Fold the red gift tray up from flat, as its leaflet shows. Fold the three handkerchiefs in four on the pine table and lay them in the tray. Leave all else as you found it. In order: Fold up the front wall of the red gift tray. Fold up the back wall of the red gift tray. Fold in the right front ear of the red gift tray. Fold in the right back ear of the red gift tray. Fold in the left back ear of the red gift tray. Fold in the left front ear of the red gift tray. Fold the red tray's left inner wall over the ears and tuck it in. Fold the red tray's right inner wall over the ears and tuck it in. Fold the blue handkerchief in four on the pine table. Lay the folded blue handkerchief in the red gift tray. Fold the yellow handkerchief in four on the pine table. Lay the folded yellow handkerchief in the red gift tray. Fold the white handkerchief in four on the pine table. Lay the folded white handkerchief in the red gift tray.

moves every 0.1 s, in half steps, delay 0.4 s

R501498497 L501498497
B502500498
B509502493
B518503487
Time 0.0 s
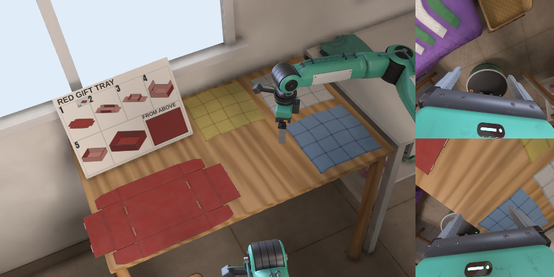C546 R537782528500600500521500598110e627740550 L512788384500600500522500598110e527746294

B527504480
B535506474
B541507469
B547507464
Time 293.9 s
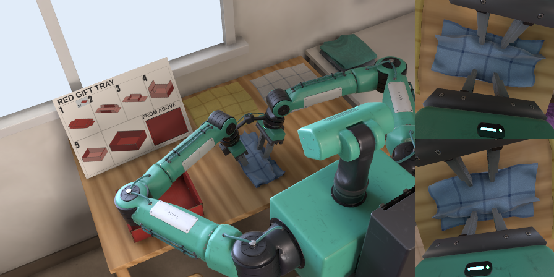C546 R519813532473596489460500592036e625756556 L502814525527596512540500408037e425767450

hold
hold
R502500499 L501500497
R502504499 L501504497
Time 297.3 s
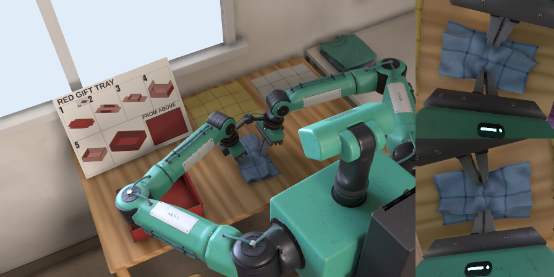C546 R519815533473596488460500592004e625757556 L502815526527595512540500408006e425768450

hold
hold
hold
L499504498
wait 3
L499506498
hold
hold
R502506499 L499504498
L499504498498500501500
R500504500
L499506498
hold
hold
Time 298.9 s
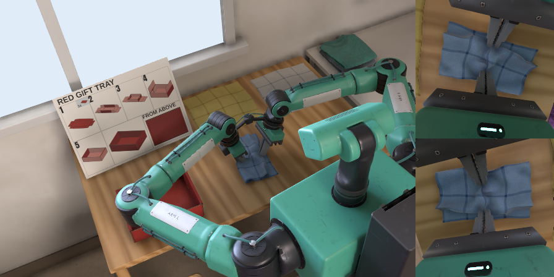C546 R519815533473596488460500592004e625757556 L502815526527595513540501409002e425768450

hold
L499504498
R502506499
L499506498
R502504499
hold
hold
L499504498
hold
hold
R502506499 L499506498
hold
hold
R502504499 L499504498
hold
L499506498
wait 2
R500506500
L499504498
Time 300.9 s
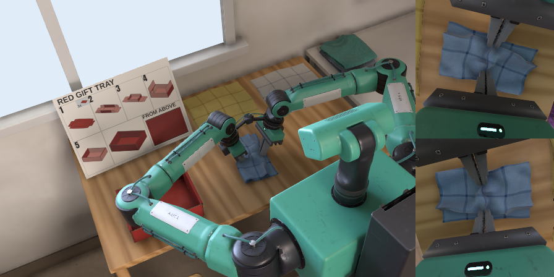C546 R519815533473596488460500592004e625757556 L502815526527595512540500409002e425768450

hold
R502504499 L499506498
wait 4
R501506502
L497504499
hold
hold
hold
R502500499502502499500 L499502498499504503500
R502494499502506499500 L499500498499506503500
R500492500 L499498498
R500488500 L499494496
R500484500 L499488496
R502480499 L499482498
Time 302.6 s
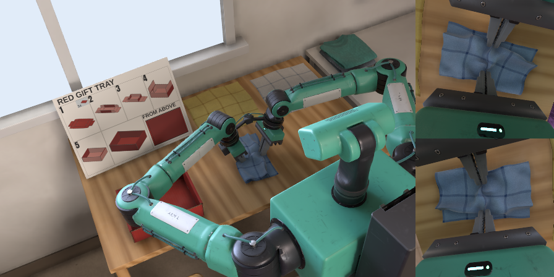C546 R519815533473596489460500592003e625757556 L502815526527596512539500408002e425768450

R502474499500498500500 L500474500
R500466500 L500466500500498500500
R499456503500498500500 L500456500
R497448503500498500500 L500448500500498500500
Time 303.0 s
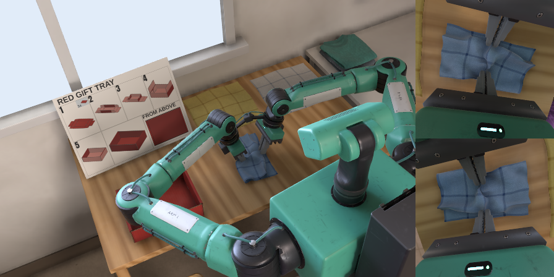C546 R519813533473596489462500593003e625756556 L501813526527596511538500407002e425767451

R497446505500498500500 L499446503
R496446506500498500500e494472500 L496446506498498501500
R495448510 L495446510
R495448512 L495448512e505472509
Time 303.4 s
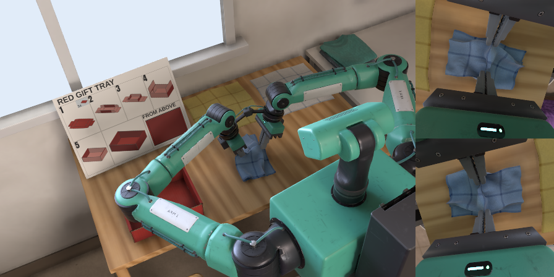C546 R519806534473596489461500592003e625753556 L501806526527596511539500408002e425764451

R494448513 L494448514e505468509
R494448513 L494448513
R494456513 L495456512
R495462510 L497462509
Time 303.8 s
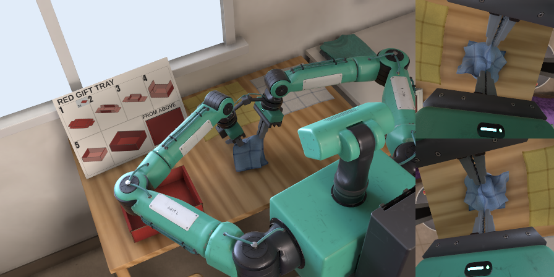C546 R518794536473596489460500592003e624747556 L500795528526596511540499408002e426758453

R496472508 L496472508
R497480505 L497480505
L498490501
L499496498
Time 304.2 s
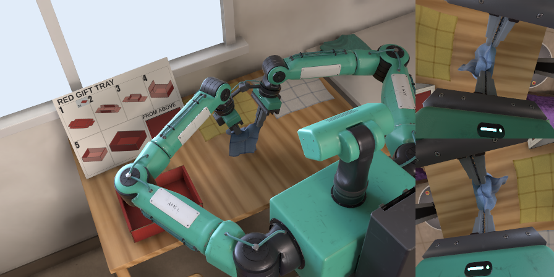C546 R516784539473596489460500592003e623743556 L499784531526596511540499408002e428752455

hold
hold
hold
hold
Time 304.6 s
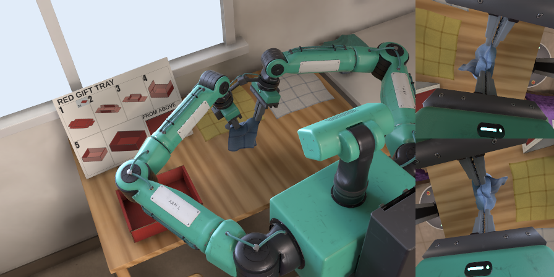C546 R516779540473596488460500592003e622741555 L499780533526596511540499408002e429750456

hold
hold
hold
hold
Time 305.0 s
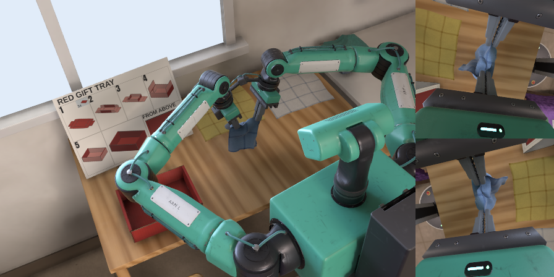C546 R516779540473596489460500592003e622741556 L498780533526596511540499408002e429750456

hold
R501502496500498500500 L501502496502498499500
R502508493500496500500e498500501 L502508493504496499500
R505516488 L503516491
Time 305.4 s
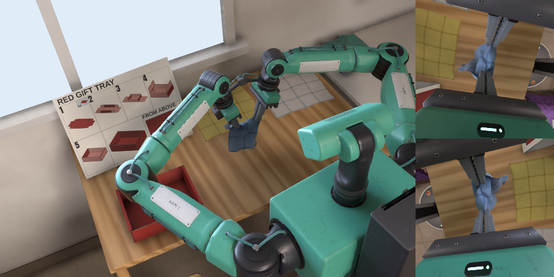C546 R516779540473596489460500592003e622741556 L498780533526596511540499408002e429750456

R506522486 L506522487
R508528480500502500500 L509528482500502500500
R510530478 L510530478
R511530475 L510530474
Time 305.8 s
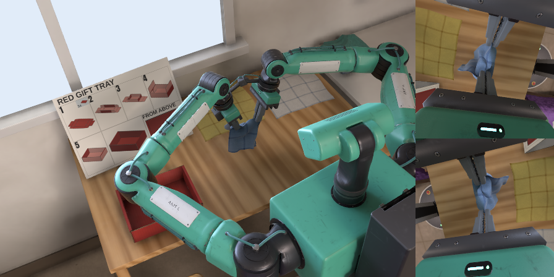C546 R516780540474596488458500591003e622741556 L499781532526596512541500409002e428750455

R512528473 L510530474
R512530471 L510530474
R512530471 L512528473
R512528471 L512528471
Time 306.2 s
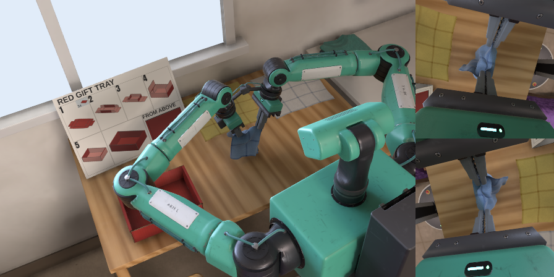C546 R518787536474596488459500591003e623744556 L500787529527596513541501409002e426754454

R512528473 L512528471
R512528471e506506500 L512528471
R512528471e502508499 L512528471
R514526470e504514501 L512528471e495510491
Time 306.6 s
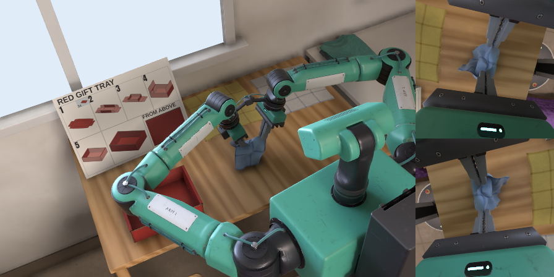C546 R520793531473596488459500591003e625747556 L503794523527596513541501409002e425758451

R514526470e504518501 L512528471
R512526471e500512500 L514526470
R513528469 L513528469
R513526469 L513526469
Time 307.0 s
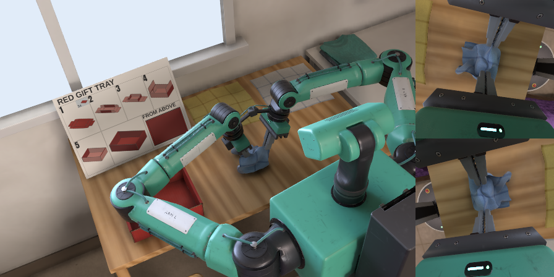C546 R523800525473596488459500591003e627749556 L505800517527596513541501409002e423762449

R513522469 L513522469
R514518470 L512518471
R511514475 L511514475
R508508480 L508508480
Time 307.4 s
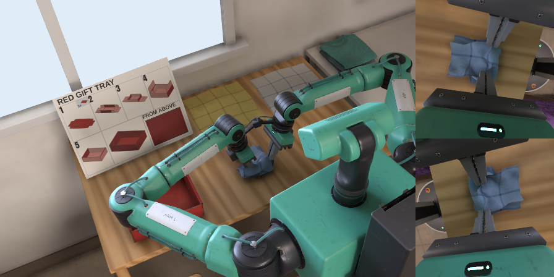C546 R525807518473596488459500591003e627752556 L508807511527596513541501409002e422764446

R506504486 L506504486
hold
L501500497
hold
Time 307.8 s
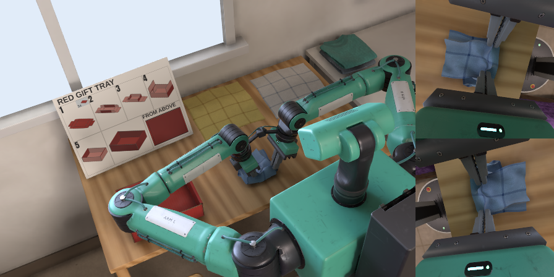C546 R528811513473596488459500591003e628755556 L511811505527596513541501409002e421767445

hold
R500492500500502500500 L500490500500502500500
R497484503498502501500 L499480503497502499500
R496474508 L496472508
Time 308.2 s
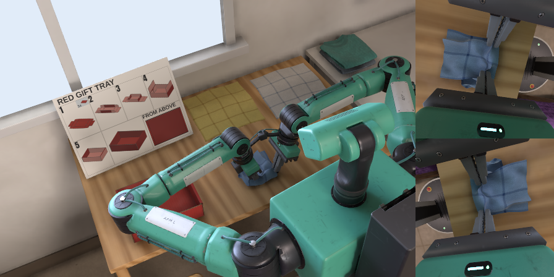C546 R529812511473596488459500591003e628755556 L511812503527596513541501409002e421768444

R495466512 L495466510
R492456515 L492456515
R487448519 L487448519
R478444522e484470501 L478444522
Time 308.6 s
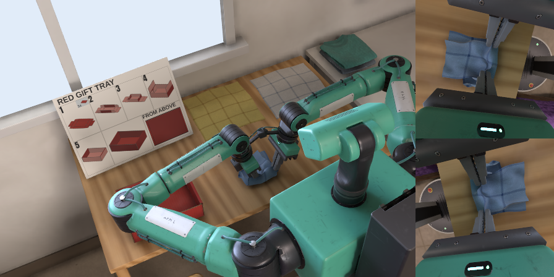C546 R528809512473595488460501592003e628754556 L511810504527596511540499408002e421767445

R468440525e475466502 L468440525
R462440527 L462440527
R460444527 L459444528
R454446527 L454448527
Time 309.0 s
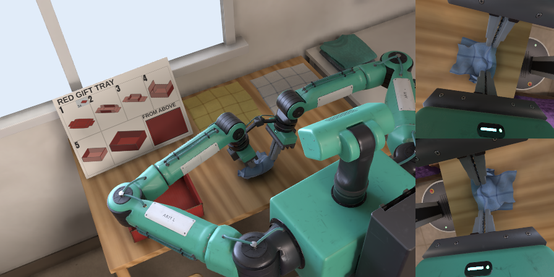C546 R526800516473596488460500592003e628750556 L509800508527596511540499408002e421762446

R449452525 L449452525e493474492
R442460521 L442460521
R437468518 L434468517
R430476516 L429476514
